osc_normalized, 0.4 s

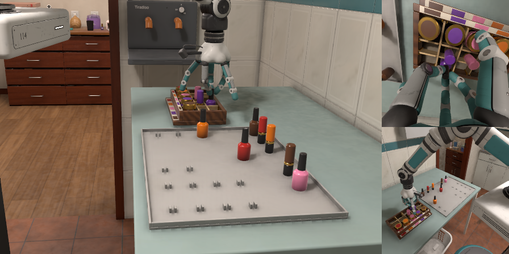R 537 390 89, 0 1 -100, 46 89 1, 10, tips 0 -13 146, 89 -29 145, 8 11 146, -7 10 147, -95 -31 143. Base. Camera 569 -847 394, -7 94 -33, 100 9 3

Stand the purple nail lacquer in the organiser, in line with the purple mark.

[-0.004, 0.002, -0.005, 0.000, 0.000, 0.000, 0.85, 0.000, -0.072, 0.037, 0.000, 0.000, 0.000, 0.038, 0.051, 0.030, -0.036, 0.057, 0.031, 0.000, 0.000, 0.000, 0.000, 0.000, 0.000]
